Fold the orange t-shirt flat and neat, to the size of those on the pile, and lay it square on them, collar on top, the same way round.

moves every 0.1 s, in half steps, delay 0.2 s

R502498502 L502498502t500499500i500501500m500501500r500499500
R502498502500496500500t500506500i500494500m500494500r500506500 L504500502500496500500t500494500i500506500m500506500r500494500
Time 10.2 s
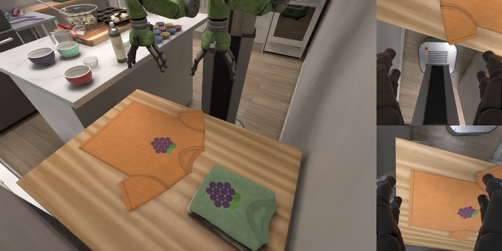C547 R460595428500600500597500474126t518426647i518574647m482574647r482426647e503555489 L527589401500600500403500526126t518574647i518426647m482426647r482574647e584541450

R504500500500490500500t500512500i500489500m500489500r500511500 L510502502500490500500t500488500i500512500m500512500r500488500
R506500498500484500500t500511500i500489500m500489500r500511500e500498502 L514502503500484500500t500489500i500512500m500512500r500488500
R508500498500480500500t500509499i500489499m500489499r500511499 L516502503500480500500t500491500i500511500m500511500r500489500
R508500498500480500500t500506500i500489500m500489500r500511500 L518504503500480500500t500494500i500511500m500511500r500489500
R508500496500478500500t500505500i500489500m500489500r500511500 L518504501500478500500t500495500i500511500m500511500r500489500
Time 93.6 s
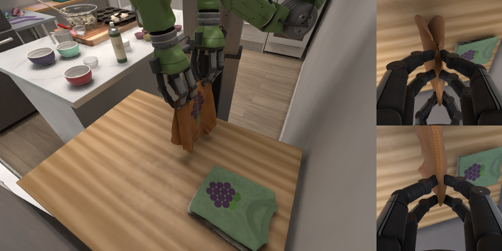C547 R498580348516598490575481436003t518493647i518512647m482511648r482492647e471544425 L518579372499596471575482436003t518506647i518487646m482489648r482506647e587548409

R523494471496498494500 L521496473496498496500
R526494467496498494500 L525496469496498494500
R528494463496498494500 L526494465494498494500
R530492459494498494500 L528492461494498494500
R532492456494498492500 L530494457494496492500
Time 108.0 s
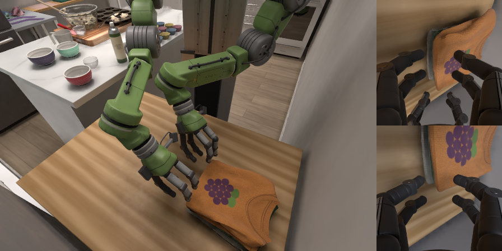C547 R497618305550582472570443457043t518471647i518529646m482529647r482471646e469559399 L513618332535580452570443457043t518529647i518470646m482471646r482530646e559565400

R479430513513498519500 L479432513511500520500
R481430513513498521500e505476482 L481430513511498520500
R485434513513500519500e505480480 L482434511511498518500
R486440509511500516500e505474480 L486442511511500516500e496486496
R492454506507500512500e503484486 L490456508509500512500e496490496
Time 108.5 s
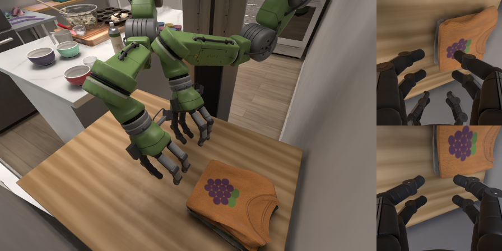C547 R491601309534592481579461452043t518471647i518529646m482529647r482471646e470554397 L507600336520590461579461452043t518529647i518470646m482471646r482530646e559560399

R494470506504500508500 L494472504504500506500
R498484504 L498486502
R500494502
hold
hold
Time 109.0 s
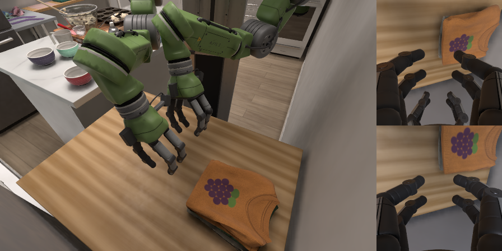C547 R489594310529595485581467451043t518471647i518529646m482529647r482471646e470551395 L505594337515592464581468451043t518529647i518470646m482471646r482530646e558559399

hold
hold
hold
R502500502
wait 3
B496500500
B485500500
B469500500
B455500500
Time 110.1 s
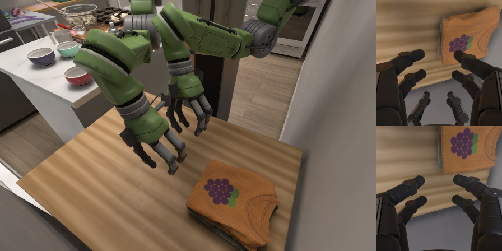C547 R490595310529595485581468451043t518471647i518529646m482529647r482471646e471551397 L506594337516592465581467451043t518529647i518470646m482471646r482530646e559559401

B447500500
B445500500
B450500500
L498502492 B460500500
B475500500
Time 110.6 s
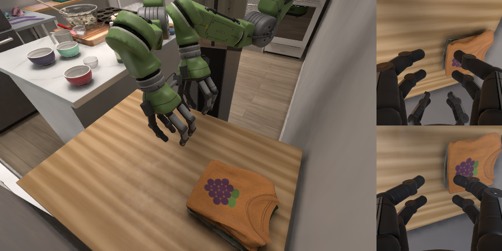C547 R497594337529594484581467451043t518471647i518529646m482529647r482471646e479551423 L513593364515592464581467451043t518529647i518470646m482471646r482530646e566559427

hold
hold
hold
hold
hold
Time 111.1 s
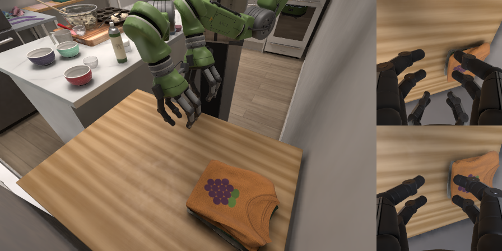C547 R499595343529595485581467451043t518471647i518529646m482529647r482471646e480551428 L515594370515592464581467451043t518529647i518470646m482471646r482530646e568559432

hold
hold
hold
hold
hold
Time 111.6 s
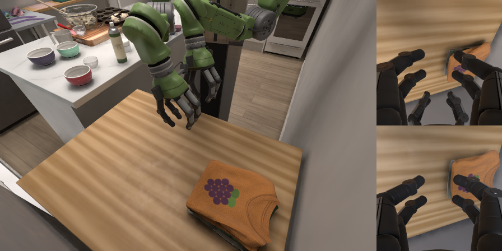C547 R500594345529594485581467451043t518471647i518529646m482529647r482471646e480551429 L516593372515592464581467451043t518529647i518470646m482471646r482530646e568559433

hold
hold
hold
hold
hold
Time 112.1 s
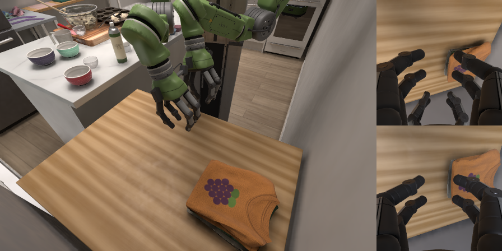C547 R499595343529595485581467451043t518471647i518529646m482529647r482471646e480551429 L515594371515592464581467451043t518529647i518470646m482471646r482530646e568559433

hold
hold
hold
hold
hold
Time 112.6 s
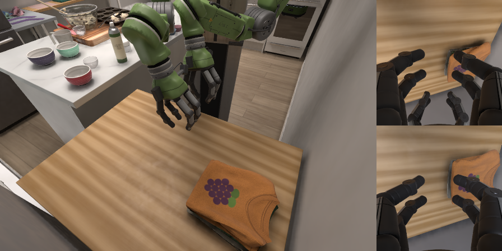C547 R499595344529595485581467451043t518471647i518529646m482529647r482471646e480551429 L515594371515592464581467451043t518529647i518470646m482471646r482530646e568559433

hold
hold
hold
hold
hold
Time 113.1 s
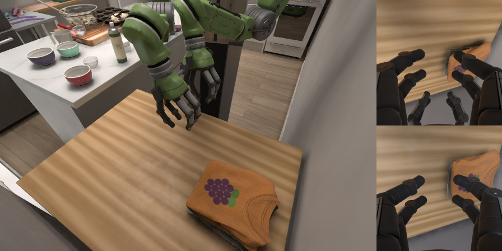C547 R499594344529595485581467451043t518471647i518529646m482529647r482471646e480551429 L515594371515592464581467451043t518529647i518470646m482471646r482530646e568559433

done
